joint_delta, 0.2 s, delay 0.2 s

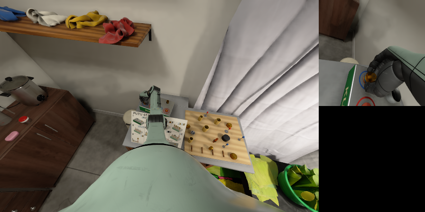R joints 1 42 41 32 -58 -56, 788 109 882, 1 0 -100, 72 70 0, 30, tips 19 31 148, 30 79 150, 7 81 150, -13 52 67. Torso joints 754. Base. Camera 103 29 1727, 60 -6 -80, -7 -100 2

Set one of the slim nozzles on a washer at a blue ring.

R487456579438523641486t502516497i499491498m500491497r500500500 B500500500
